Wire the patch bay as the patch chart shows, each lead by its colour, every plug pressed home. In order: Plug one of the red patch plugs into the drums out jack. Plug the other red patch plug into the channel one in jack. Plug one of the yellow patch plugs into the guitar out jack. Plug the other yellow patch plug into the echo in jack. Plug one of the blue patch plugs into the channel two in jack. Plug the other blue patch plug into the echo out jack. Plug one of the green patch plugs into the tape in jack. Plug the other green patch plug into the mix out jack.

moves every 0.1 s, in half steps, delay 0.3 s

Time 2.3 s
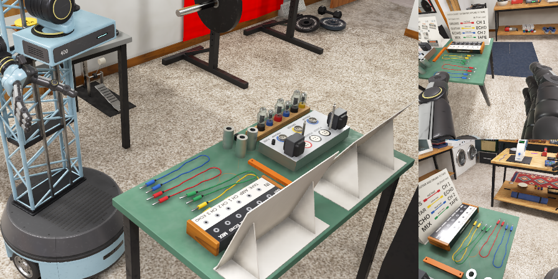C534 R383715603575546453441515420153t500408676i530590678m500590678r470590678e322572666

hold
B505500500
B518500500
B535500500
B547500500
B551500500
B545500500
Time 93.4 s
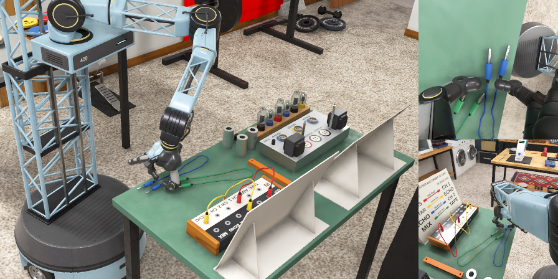C534 R469793610482598512428479566023t500476658i530625657m500522660r470624657e503685708

R507506493497500498500
R509504489494500494500
R511504491492500490500
R511502491489500488500t500498501m500500501
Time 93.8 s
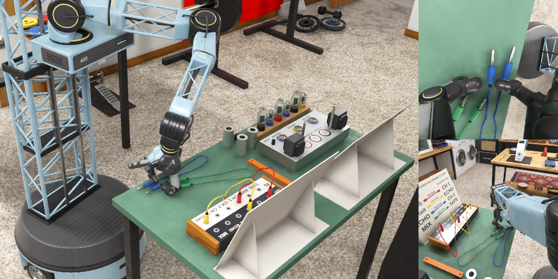C534 R469797609482598511428480567022t500477657i530625657m500522660r470624657e503687707

R511502491487500487500t500500501m500501501
R506506494489500491500t500504501
R502512497
hold
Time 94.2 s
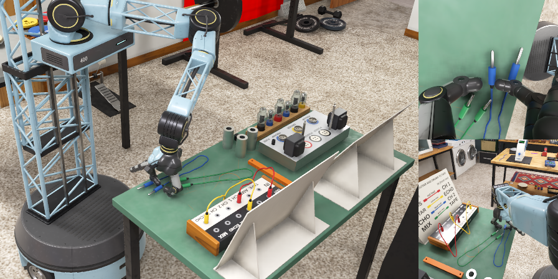C534 R471797607487599507427486567021t500477657i530625657m500522659r470624657e503686708

Rt500503501
hold
hold
Rt500502501
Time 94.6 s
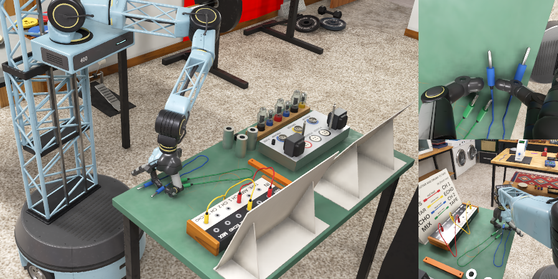C534 R473798606493600501427494568019t500480657i530625657m500523660r470624657e503686710

hold
hold
Rt500502501
hold
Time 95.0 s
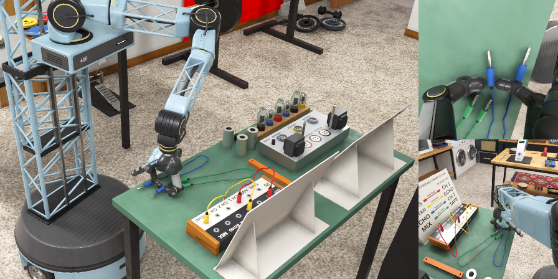C534 R473798606493600500427494568017t500483657i530625657m500522660r470624657e503686710

R496504502
R496502502t500501501
Rt500502501
hold
Rt500502501
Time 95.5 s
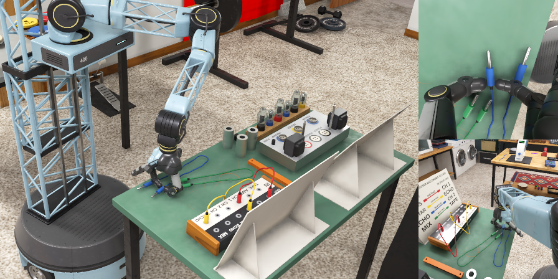C534 R473798606493600501427494568015t500485657i530625657m500522660r470624657e503686710

Rt500502501
hold
Rt500502501
hold
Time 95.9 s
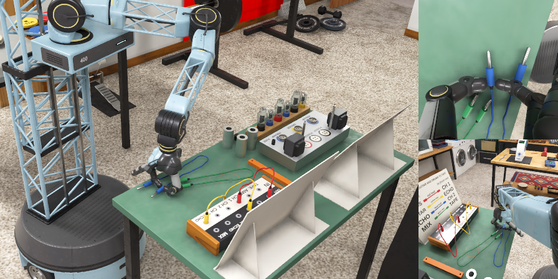C534 R473798606492600501427494568013t500487657i530625657m500522660r470624657e503686710

Rt500498500m500497499
Rt500504496i500496504m500486493r500495504
R499504502t500510492i500493506m500476486r500493506
Rt500514490i500493506m500474484r500493506
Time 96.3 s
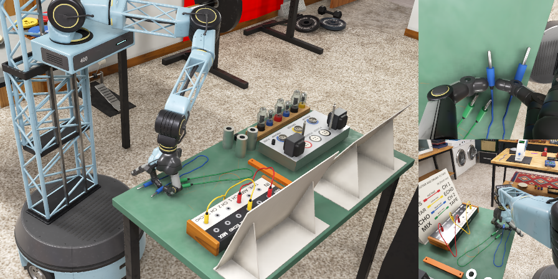C534 R473798606492600501427494568011t500488657i530625657m500523660r470624657e503686710

Rt500514492i500492506m500477487r500492506
Rt500514492i500492506m500477487r500492506
Ri500492506r500492506
Rt500515491i500492505m500476487r500492505
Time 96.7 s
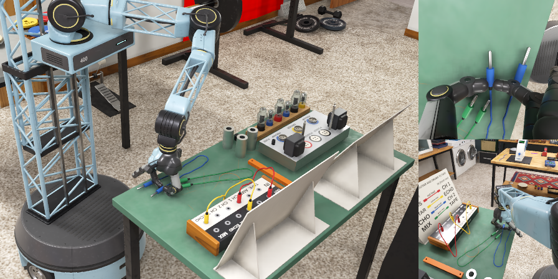C534 R473798606492600501427494568006t500488655i530619662m500518658r470618662e503686710

Ri500492505r500492505
R500500500i500492505r500492505
R500496500i500492505r500492505
R503490499i500493504r500492504
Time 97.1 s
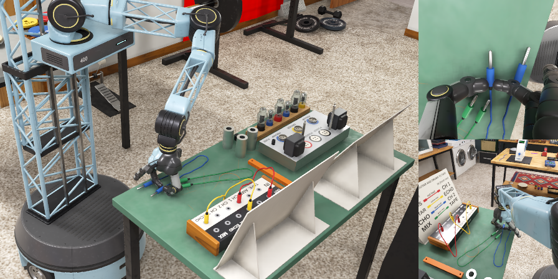C534 R473798606492600501427494568006t500489656i530609669m500518658r470608669e503686710

R503482499
R501470498499502497500e501486503
R502452497500506493500r500497501e501470498
R507436493502512487500e502446487
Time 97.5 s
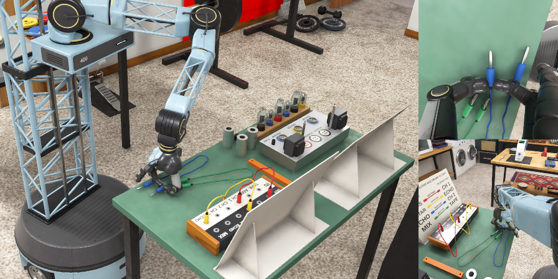C534 R473797606492600501427494568006t500489656i530600674m500518658r470599675e503685710

R515426488504518479500e499426468
R521424483503524473500e497420465
R529424478504528469500e493420457
R535430476504528469500
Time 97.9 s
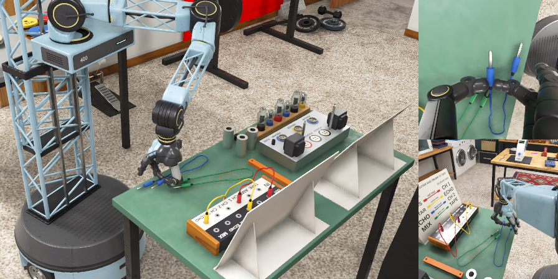C534 R474787606499600502430498572006t500489656i530599675m500518658r470595676e503679710

R540434472504528469500
R545438468504526469500
R547442466504526469500
R550446464504526469500e484446463
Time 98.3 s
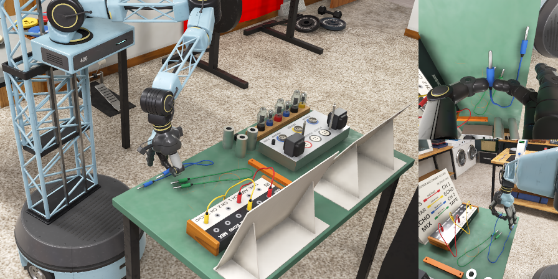C534 R481772601519598502446509584006t500489656i530599675m500518659r470595676e502663702

R553452463504528469500e485456468
R556454463504528469500e486460471
R557458461504528469500e486462471
R559462458502528468500e486466474
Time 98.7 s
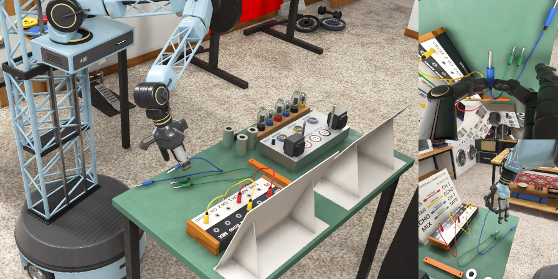C534 R491761594540592499465516592006t500489656i530599675m500518659r470595676e499650695

R564468458502528468500e487472477
R564472458502528468500e488480478
R565478457502528468500e492486480
R566484455502528468500e494494479
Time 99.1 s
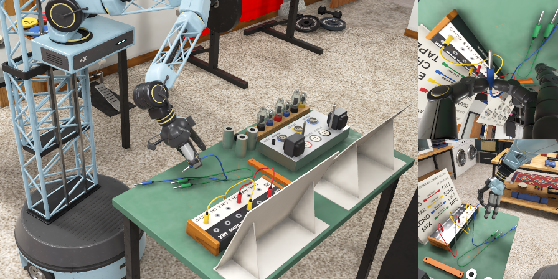C534 R503752586557582492488518598006t500489656i530599675m500518659r470595676e496643689

R568492456504528469500e496502478
R568504456504528469500
R566518458501528469500
R560536460501528469500
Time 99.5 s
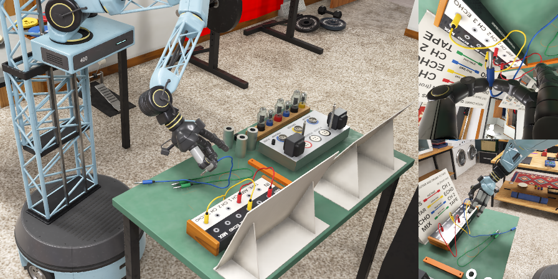C534 R517748577571568482510515598006t500489656i530599675m500518659r470595676e494640685

R549556470501528469500
R530568479501528469500
R513574492502526472500
R503562499501520477500i500499500m500474485e510562492
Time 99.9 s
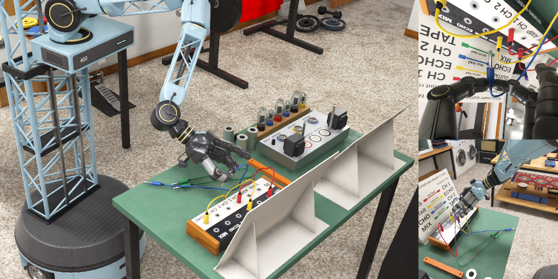C534 R530752569579554469531508595006t500489656i530599675m500518659r470595676e494643680

R499538502500512486500
hold
Rt500516490i500497501
hold
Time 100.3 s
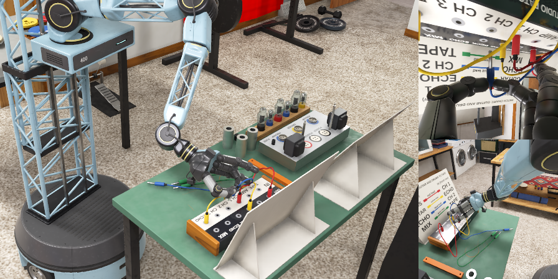C534 R533764567581540457547500588006t500489656i530598675m500518659r470595676e496655677

hold
hold
hold
R496504499501500488500
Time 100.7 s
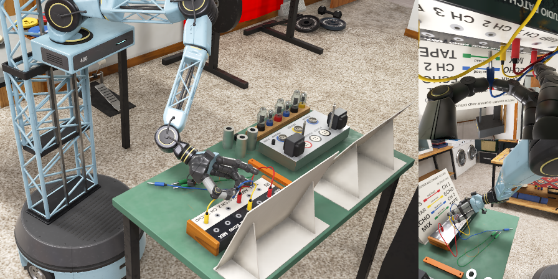C534 R533765567581539456548499588006t500489656i530596676m500518659r470595676e496657677

R491506499499500476500
R486510496499502468500
R486510496498502470500
R489516498499500480500
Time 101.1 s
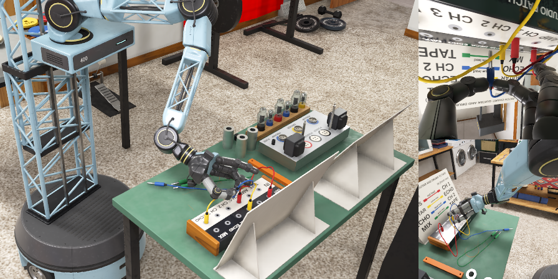C534 R533765567583535456548497588006t500489657i530596676m500518659r470595676e496658676

R496522499
R497522501499500497500
R497516501
R497514501
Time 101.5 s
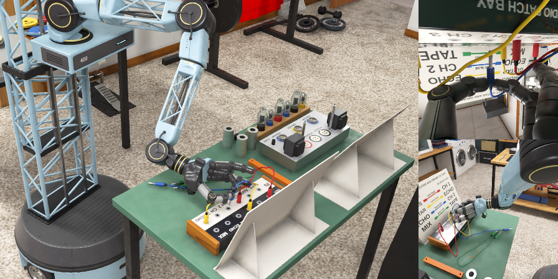C534 R531767566587521456547490588006t500489657i530596676m500518659r470595676e495665669

R498512499
R499514502
R499512502
R500508500
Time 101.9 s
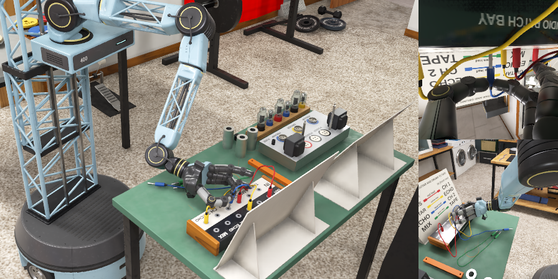C534 R530770566587521455547490587006t500489657i530595676m500518659r470595676e495668668

hold
hold
hold
R493506507507500497500
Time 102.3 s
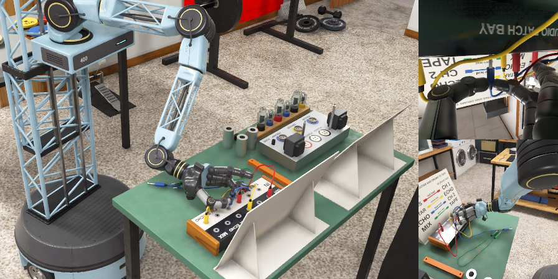C534 R530772566587521455547490587006t500489657i530595676m500518659r470595676e495669668

R488510514512500493500
R489516512513500492500
R494522508509500494500
R497528505t500517488m500474484
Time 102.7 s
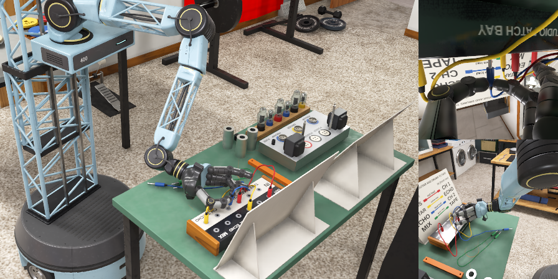C534 R529772567587521456548487587006t500489657i530595676m500518659r470595676e495669668

R499530504
R499530504505498503500
R501534503506498506500
R501530503507498507500
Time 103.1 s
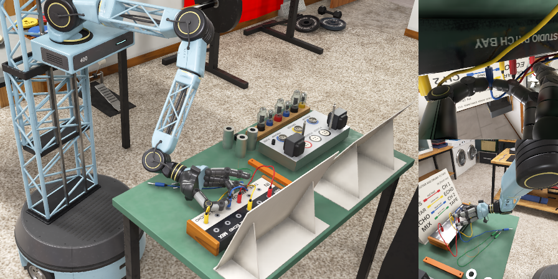C534 R528774568588520456547482586006t500489658i530595676m500517659r470595676e494670665

R499524504506498506500
hold
hold
R501520506503500502500
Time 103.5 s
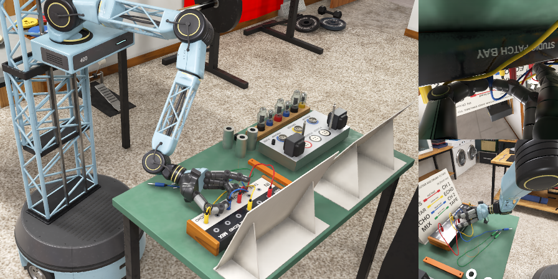C534 R528778568588524458547481586006t500488658i530595676m500517658r470595676e494672665

hold
hold
hold
R502510501t500515489i500502499m500476486r500502499
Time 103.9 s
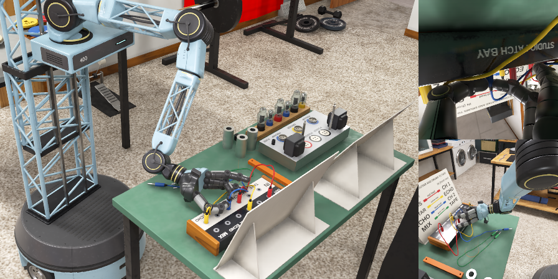C534 R528778568587524458547481587006t500488658i530595676m500517658r470595676e494671665

R501504498t500504495i500514493m500487494r500514493
R501502498t500492499i500521488m500499500r500517491
Rt500488500m500504501r500522487
Rt500488501i500516488m500506502r500516489
R498502499501500503500t500489501i500512490r500513489
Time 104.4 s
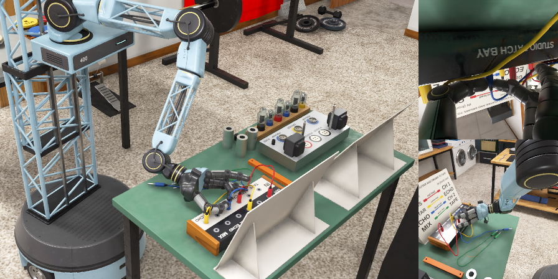C534 R528778568587525458547481586007t500487658i530603673m500517659r470602673e494671665

R487492506500496514500t500492500m500504501
R473482511498490528500t500494500m500501501
R465472510498488535500m500499500r500505496
R461470505499488538500t500499501r500505496
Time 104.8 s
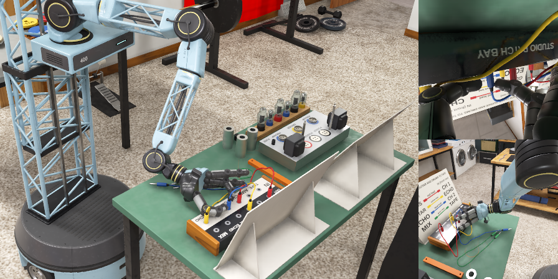C534 R528778568587527459547482586024t500475658i530622659m500522660r470621660e494670665

R457466500501488539500e507458533
R454464493501488539500t500501501r500503497e505458529
R451462487498488539500t500503500
R447460479498488539500t500504500
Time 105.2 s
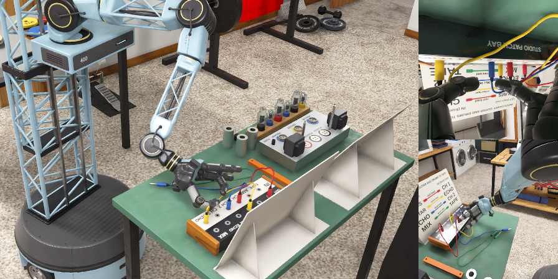C534 R521773570581546465543494590028t500472658i530625657m500522660r470623659e495663671

R442458471500488540500
R444458465500490536500
R462472475501494524500
R482490488
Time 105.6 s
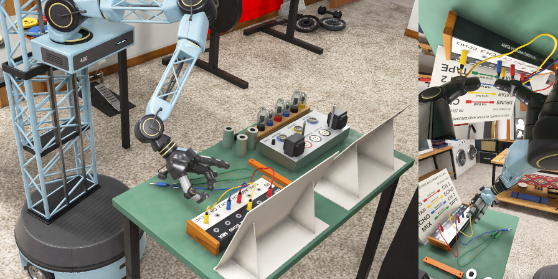C534 R510766567569566470535505594025t500474658i530625657m500522660r470624657e496655675

hold
hold
hold
R476500525506496513500
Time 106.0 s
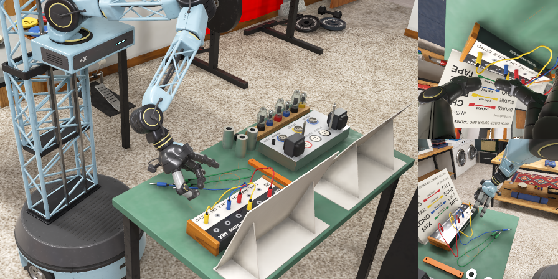C534 R504762563561575473530510595023t500476658i530625657m500522660r470625657e495651675

R449502552511494527500e507486533
R438506579516494534500e512486554
R445518591518494538500e516494563
R453528596520494539500e517500569
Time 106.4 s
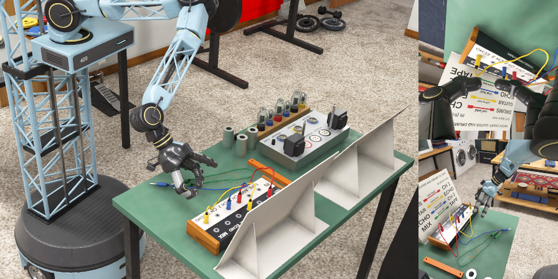C534 R501762566557578476528509596023t500476658i530625657m500522660r470625657e495650675

R456534598520494539500e517510569
R458538599519494539500e517520572
R461542599518492541500
R464550594520492539500
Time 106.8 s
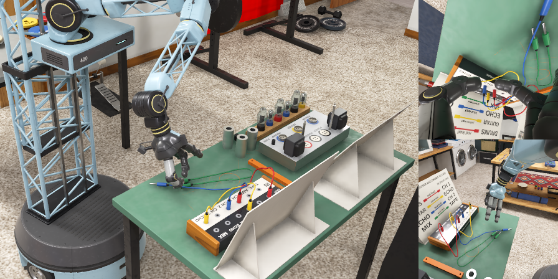C534 R489766584537592487522505597023t500476658i530625657m500522660r470625657e497648687

R470554585518494538500
R476558566517496533500
R486554543513496528500e511560524
R491536521508498517500
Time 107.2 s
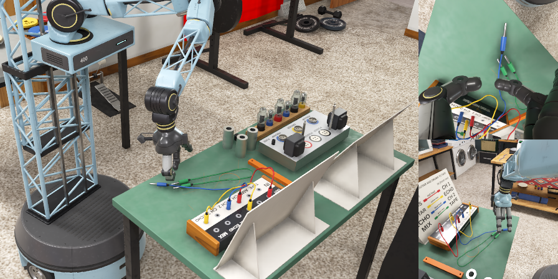C534 R481775603512599500517498599023t500476658i530625657m500522660r470625657e500653700

R497516508
R499502502502500501500
hold
hold
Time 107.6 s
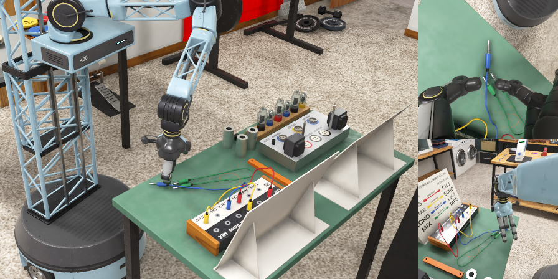C534 R478784610496600506515494599023t500476658i530625657m500522660r470625657e502662707

R489514502
R481530504
R479544503
R487544501
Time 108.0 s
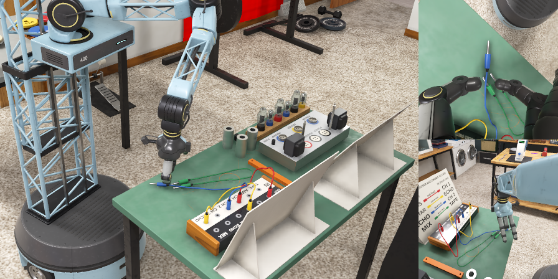C534 R478784611496600507515494599023t500476658i530625657m500522660r470625657e502663706

R494538501
R497530501
R499522502
R500518500t500501500m500498500
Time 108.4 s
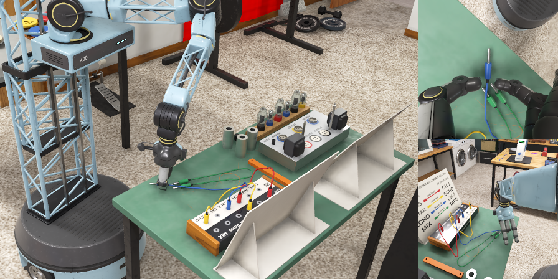C534 R474792611496600507515494599023t500476658i530625657m500522660r470625657e502667704

R502518501t500504500m500495500e500514500
R500516500m500495500e500518500
R500512500t500504500m500495500
Rm500495500
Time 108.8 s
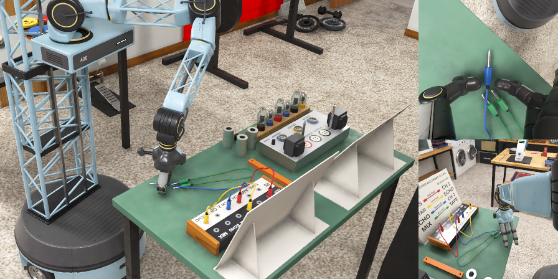C534 R474797611496600507515494599023t500476658i530625657m500522660r470625657e503670703

Rt500502501m500495500
Rt500502501m500495500
Rt500501500i500499501m500496498r500499501
Rt500507496i500494505m500486491r500494505
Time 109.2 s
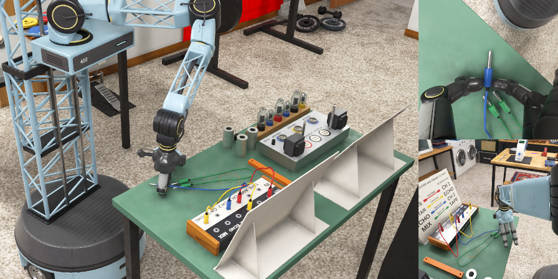C534 R474798611496600506515494599012t500480657i530625657m500515660r470625657e503672703

Rt500513493i500493506m500477485r500493506
Rt500515492i500492506m500475483r500492506
Rt500515493i500492506m500475484r500492506
Rt500515493i500492506r500492506
Ri500492505r500492505
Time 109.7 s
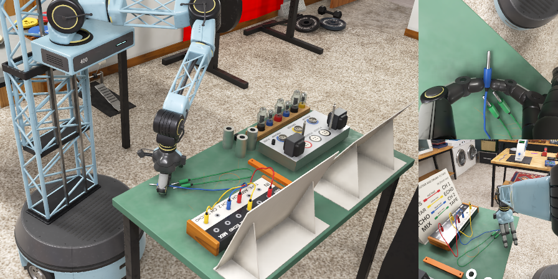C534 R474798611496600506515494599008t500481655i530621660m500512659r470620660e503672703

R501502503i500492505m500475484r500492505
R500496500i500492505r500492505
R501490498i500492505r500492505
R499480497i500492505r500492505
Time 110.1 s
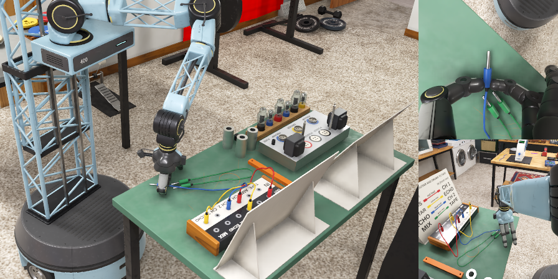C534 R474798611497600507515494599007t500482655i530611667m500512659r470615665e503672703

R503466495499500497500i500491504m500474483r500492505
R508448491500498493500i500493503r500492505
R519432479501494484500i500495502r500491504e494446484
R532418466500492474500r500492504
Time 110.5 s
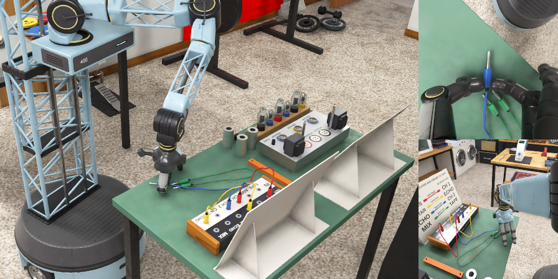C534 R474796611497600507515493599007t500482655i530602673m500512659r470607670e503670703

R545416453502490465500
R553418442502488461500
R559424436503486459500e470434418
R564428432503486459500e468448414
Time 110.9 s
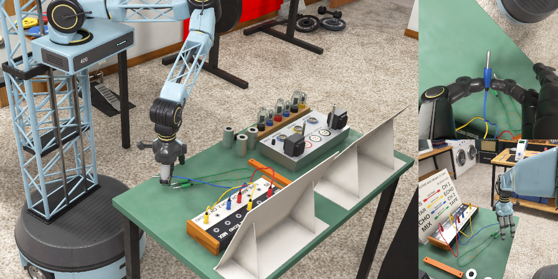C534 R478784607507600507511492599007t500482656i530595676m500512659r470597675e501660700

R568434430502486458500e467458413
R567440427502486458500e464466409
R569446426502486458500e460478404
R572452423503488459500e459490403
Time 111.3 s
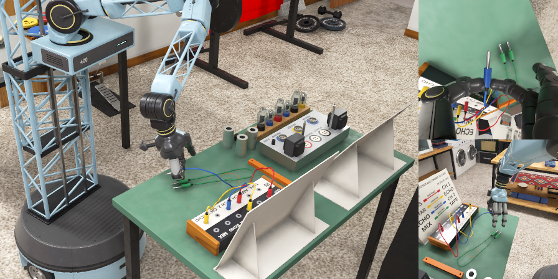C534 R491768596532594511500489599007t500482656i530595676m500512659r470595676e496646685

R574458422502488458500e457500402
R575466420503486456500e457516399
R577476417503486456500e454534395
R576492414503488456500e450554390
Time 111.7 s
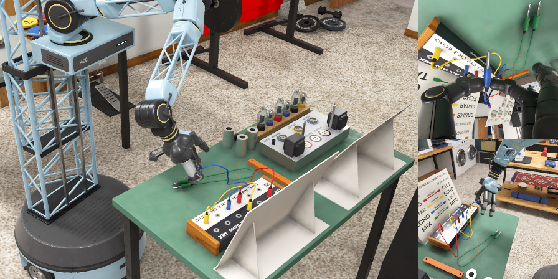C534 R506756581555582516487489599007t500482656i530595676m500512659r470595676e489641667

R571516418502488458500
R559546426502488458500
R539566444502490461500
R517576468502494468500
